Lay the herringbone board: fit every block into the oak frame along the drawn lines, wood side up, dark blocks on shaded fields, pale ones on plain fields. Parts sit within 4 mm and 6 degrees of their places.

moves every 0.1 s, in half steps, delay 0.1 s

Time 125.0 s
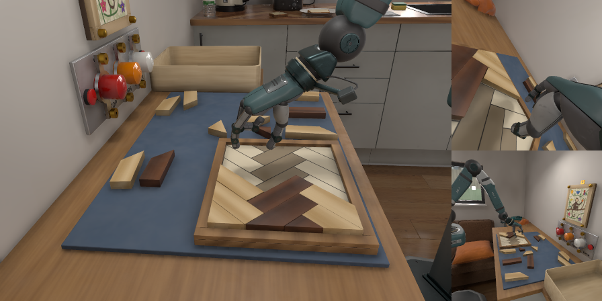C529 R512576404480598507402481490035t515512624i515581625m506544573e593453407

R551496624470558509500
R551498624470558509500
R551500624470558511500
R553502622473558513500
R555504620473558515500
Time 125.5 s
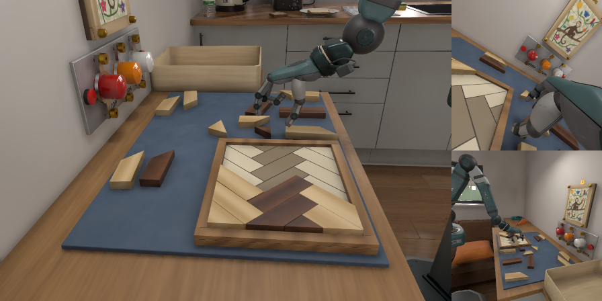C529 R527576436469595492417477551035t515512624i515581625m506544574e598451418

R555506620473560517500
R555508622475558519500
R557508622475558521500
R559510620475558523500
R559512620477558525500
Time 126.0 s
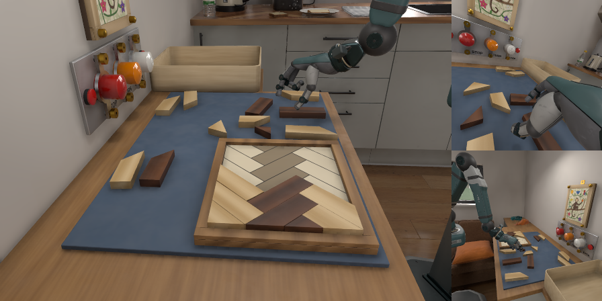C529 R539577463448585491455482588035t515512624i515581625m506544574e600454432

R559516622479556527500
R561518622479556529500
R559524616481552529500
R552526606485546529500
R539528578489534520500
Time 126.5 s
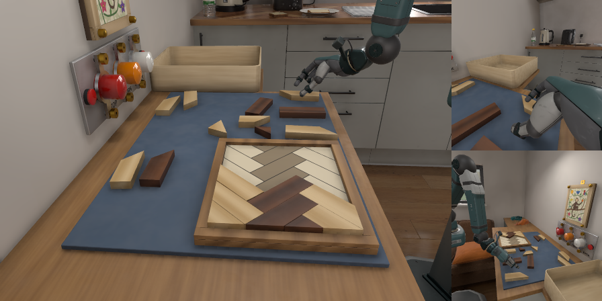C529 R552582493427568506504496600035t515512624i515581625m506544574e601462450

R526526547495520512500
R515516523
hold
hold
R500500500500500500500
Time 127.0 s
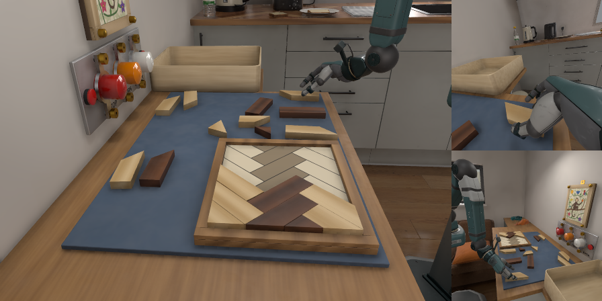C529 R555585499424564511513499599035t515512624i515581625m506544574e601467456

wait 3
R500508502t500505500i500495500
R498516502
R498518502t500505500i500495500
R500514500t500504500i500496500
R500508500t500504500i500496500
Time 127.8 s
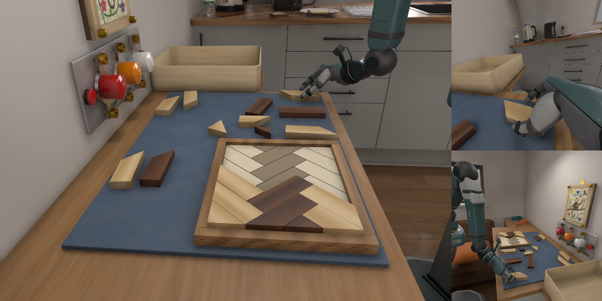C529 R555588500424564511513499599028t515517624i515576625m506544574e599470458

R500504500i500496500
Rt500504500i500496500
Rt500504500i500496500
Rt500502500i500498500
R500500500500500498500t501505499i501495499m500500497
R498496500497494486500
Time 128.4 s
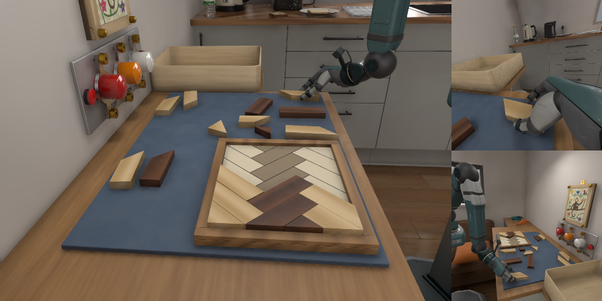C529 R555589500425566510513499599022t516521624i516572625m507544572e599470458

R496494502497486474500t500507499i500493499m500500497
R494492502500478460500m500500497
R492492504500468452500m500500497
R492492502504462448500m500500497
R492492502506458450500
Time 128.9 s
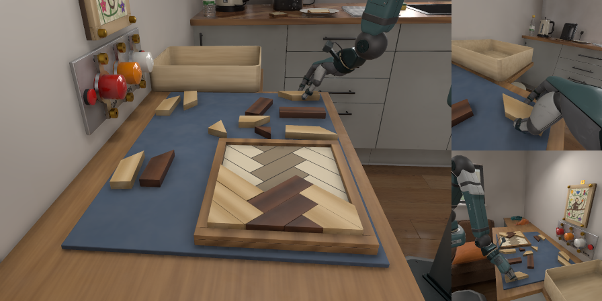C529 R554588500452588497489497599022t515521624i515572625m507544568e604461451

R492496502510454454500i501493499m500500497
R492498500512452457500
R492498498516450461500
R492496498519450465500
R492498496521448469500
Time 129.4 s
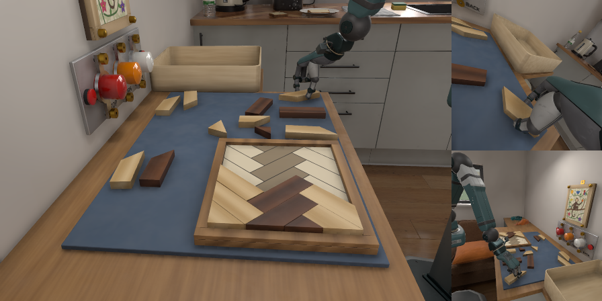C529 R554588500494600498442498582022t515521624i515572625m507544565e604459447

R494500494523448471500
R496500494527448473500
R496502494529448475500
R496502492531450479500
R498504492531456483500
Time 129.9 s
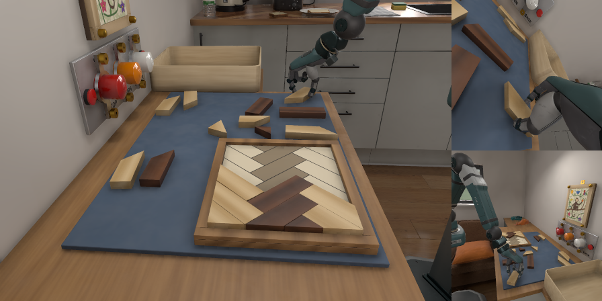C529 R553588500511596527411498546022t515521624i515571625m507544565e603459446

R500504492527464487500
R500502494522474491500
R500498498512486496500
R500492498
R498478498500498500500
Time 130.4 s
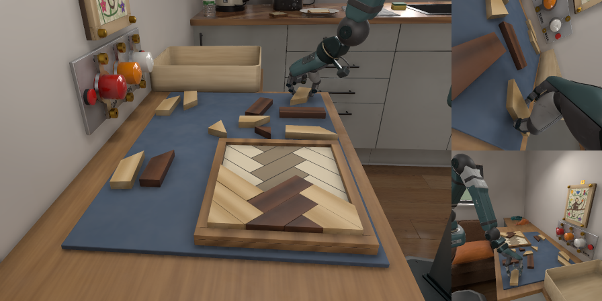C529 R553587499511591541405498530022t515521624i515571625m507544565e602459445

R494464492500498500500
R477454467500492500500
R459450434498484500500
R450460404498478502500
R447472388498476502500
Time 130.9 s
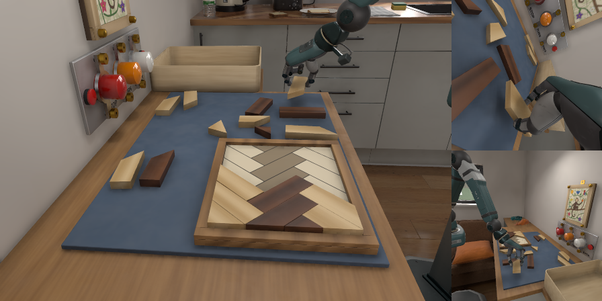C529 R546576487507591542402498520022t515521624i515571625m507544565e606452434

R449482378496472500500
R453490372496472500500
R458494368496470502500
R464496363496470500500
R472496361496468500500
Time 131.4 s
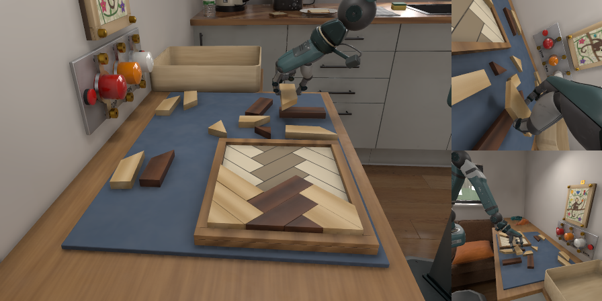C529 R534573451495592539400498491022t515521624i515571625m507544565e606448421

R478496361496468500500
R484500361496468500500
R490500360496468500500
R498502358496466500500
R506502358496466500500
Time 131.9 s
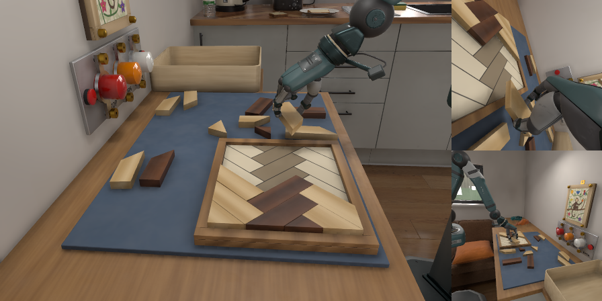C529 R531573416483592535408498462022t515521624i515571625m507544565e607446410

R514504357496466500500
R520506359496466500500
R526508365496468498500
R531514377496470498500
R530520407496476498500
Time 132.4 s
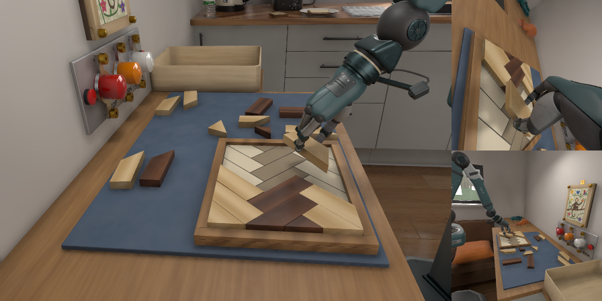C529 R536575385476593527421497439022t515521624i515571625m507544565e608446400

R524522441498486500500
R513514471498494500500
R505504488498498500500t499507499m500501499
hold
hold
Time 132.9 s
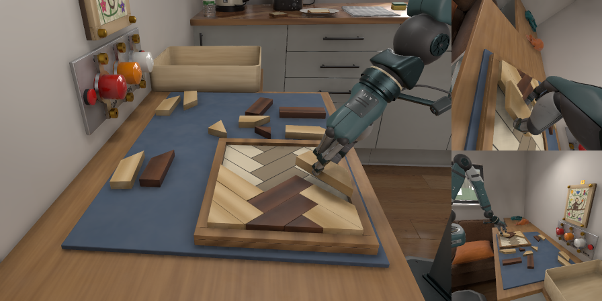C529 R539578378474593525425496434022t514521624i515571625m507545564e606447397

R500500498
hold
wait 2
R502500498502498498500
R502502498502498496500
R500504498502498496500
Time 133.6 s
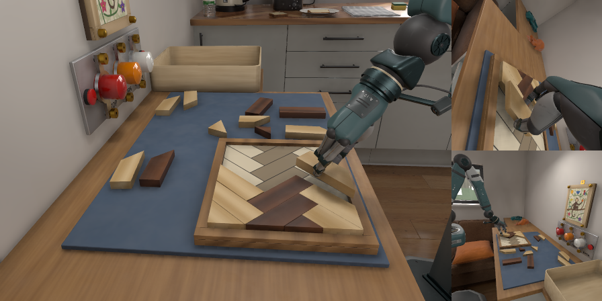C529 R539578377476594525426498433022t514521624i515571625m507545564e606447397

R500508500
R500510500
R500512500
R500512500
R500514500
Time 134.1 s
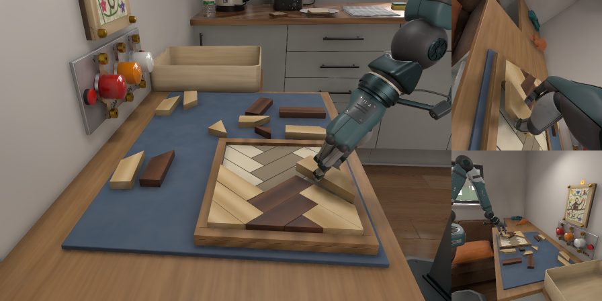C529 R539581377476594525426499433022t514521624i515571625m507545564e603449396

R502512500
R500508500
R502504498t501506499
R502502496
R500502494
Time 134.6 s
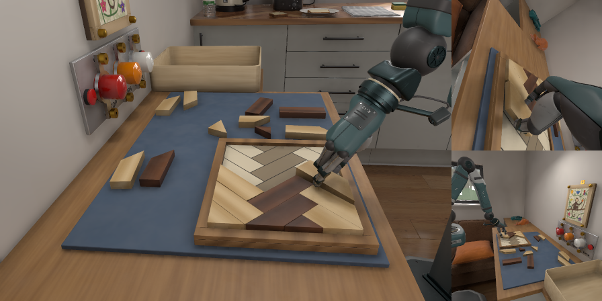C529 R540582377476594525426499433022t514521624i515571625m507545564e601450395

R500502496498502498500
hold
hold
R502502498t501506499i501496499
R502502496500498500500t500502500i500499500
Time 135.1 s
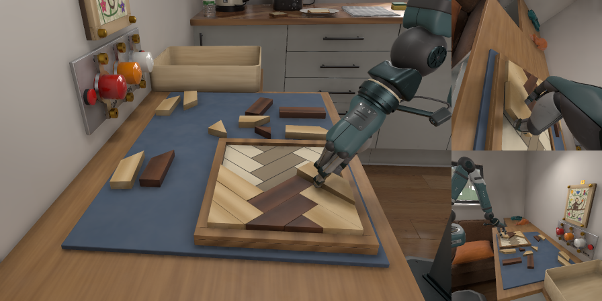C529 R540583376476594524425498433022t514521624i515571625m507545564e601450395

Rt500499500i500501500
R500500500500500500500t500497500i500503500
R498488506500502500500t500495500i500505500
R495474518498506498500t501491500i501510500m500499504
R488470553496520498500t501494500i501508500m500499507
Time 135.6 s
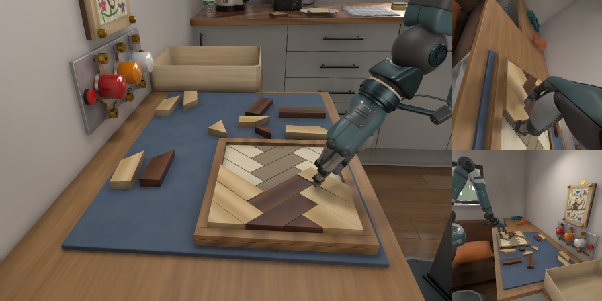C529 R539580377477594524424498435031t514515625i515577625m507545565e604448396

R480476589494534496500t501497500i501504500m500499507
R473484617494542496500i500501500m500500506
R470490633492548496500t500501500
R472496641492550498500
R472500645492550498500
